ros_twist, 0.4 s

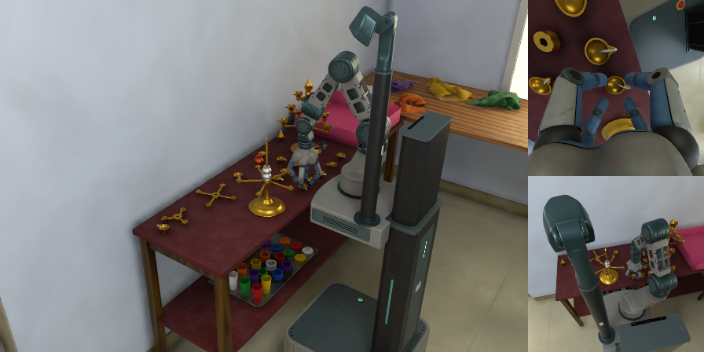R 361 -100 57, 0 0 -100, -36 93 0, 46, tips 0 -33 157, 33 0 158, 0 33 158, -33 0 158. Base. Camera -709 1617 1273, 51 -69 -51, -80 -60 0

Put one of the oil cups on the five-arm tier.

twist: {linear: {x: 0.000, y: -0.002, z: -0.012}, angular: {x: -0.01, y: 0.02, z: 0.03}}
gripper: {position: 0.046}
thumb: {thumb_x: 0.000, thumb_y: 0.000, thumb_z: 0.000}
index: {index_x: 0.000, index_y: 0.000, index_z: 0.000}
middle: {middle_x: 0.000, middle_y: 0.000, middle_z: 0.000}
ring: {ring_x: 0.000, ring_y: 0.000, ring_z: 0.000}
cmd_vel: {linear: {x: 0.000, y: 0.000}, angular: {z: 0.000}}
